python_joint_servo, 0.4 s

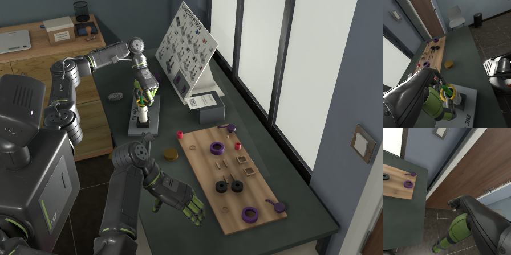R joints 106 19 -76 111 -106 103 -92, 426 -2 281, 0 0 -100, 100 0 0, 96, tips 15 -12 123, 21 106 124, 4 106 125, -13 107 122, -28 104 102. L joints 96 114 -93 69 125 -97 -77, 171 630 123, -14 -16 -98, -77 64 0, 24, tips 17 -20 107, 16 -73 108, 6 -45 63, -10 -43 56, -22 -41 51. Torso joints 422. Base. Camera 565 -705 1183, -11 75 -65, 99 15 0
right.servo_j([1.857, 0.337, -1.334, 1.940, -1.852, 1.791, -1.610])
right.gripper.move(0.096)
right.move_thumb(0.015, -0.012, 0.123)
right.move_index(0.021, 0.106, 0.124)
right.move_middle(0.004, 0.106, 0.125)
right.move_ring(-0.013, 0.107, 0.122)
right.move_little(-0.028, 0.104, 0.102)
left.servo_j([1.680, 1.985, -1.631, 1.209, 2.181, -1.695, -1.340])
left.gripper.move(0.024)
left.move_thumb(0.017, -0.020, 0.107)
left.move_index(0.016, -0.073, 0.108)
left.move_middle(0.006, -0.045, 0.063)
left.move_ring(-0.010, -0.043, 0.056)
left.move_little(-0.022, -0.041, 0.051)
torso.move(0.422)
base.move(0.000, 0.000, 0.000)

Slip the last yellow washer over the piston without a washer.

left.servo_j([1.672, 1.913, -1.685, 1.093, 2.237, -1.762, -1.341])
left.gripper.move(0.009)
left.move_thumb(0.016, -0.029, 0.105)
left.move_index(0.018, -0.064, 0.105)
left.move_middle(0.006, -0.045, 0.062)
left.move_ring(-0.011, -0.043, 0.055)
left.move_little(-0.021, -0.041, 0.051)
